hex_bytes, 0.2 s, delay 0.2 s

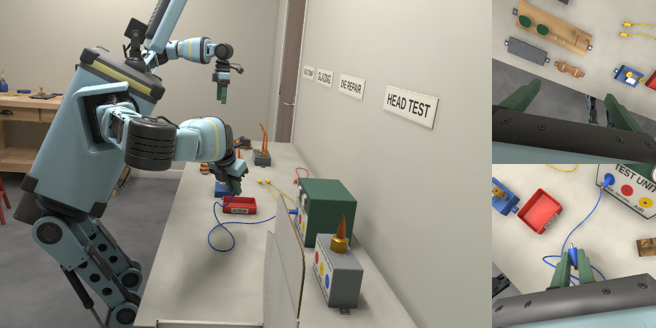R -1 423 1165, 28 87 41, 82 0 -57, 13. L -93 234 1814, 0 100 0, 23 0 -97, 110. Base. Camera 1367, 2 28 96, 100 -8 0

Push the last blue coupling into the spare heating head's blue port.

6EAAA677470E8049AFFF1800800800800800800000800800800
